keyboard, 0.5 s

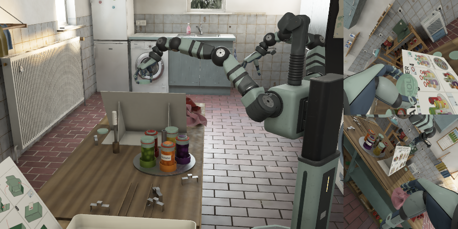R 411 387 1864, 1 100 0, -100 1 -1, 81, tips 13 -10 103, 18 89 104, 3 90 105, -11 90 102. L -136 395 1729, 0 100 0, 93 1 37, 54, tips 14 -5 104, 20 -72 105, 5 -71 105, -8 -36 47. Base. Camera 720, 0 31 95, 100 0 0

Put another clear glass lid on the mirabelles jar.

L> d10 r29 s113 q5 x15
